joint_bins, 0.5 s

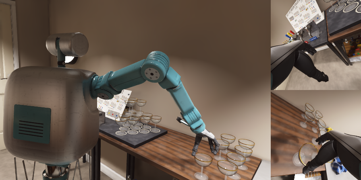R joints 53 130 -104 102 52 -10 77, 116 -722 130, 0 0 -100, 51 -86 0, 96, tips 15 -9 124, 21 103 125, 4 103 126. L joints 39 35 -68 142 8 -107 74, 347 115 91, 0 0 -100, -100 0 0, 88, tips 15 5 124, 21 -98 125, 4 -98 125. Torso joints 314. Base. Camera -773 -573 555, 96 22 -16, 23 -97 4

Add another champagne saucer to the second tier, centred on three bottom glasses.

161 123 110 126 108 111 132 216 128 138 130 128 120 130 128 124 128 128 128 128 128 128 128 128 234 128 128 128 128 128 128 128 128 128 128 128 128 128
